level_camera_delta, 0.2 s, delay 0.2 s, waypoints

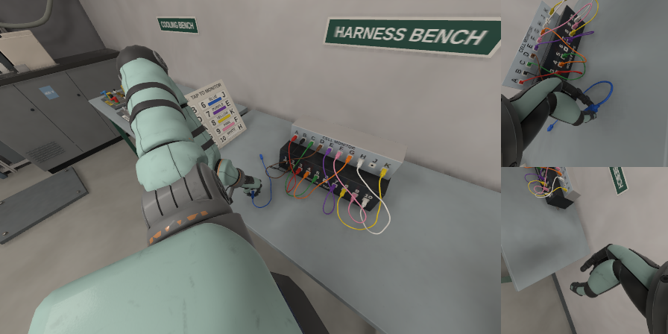R 512 225 -209, 24 97 -8, 30 0 95, 15, tips 13 20 104, 13 59 105, 5 36 62. L -25 533 368, -5 99 14, -96 -1 -28, 1, tips 13 -29 105, 19 -47 106, 6 -38 53. Base. Head 62 44. Camera 577, -5 72 69, 100 6 0

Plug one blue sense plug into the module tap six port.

R500500500500501500501t500500500i500501500m500500500 L584502462500556500499t504485495i497516493m500500500 B500500499
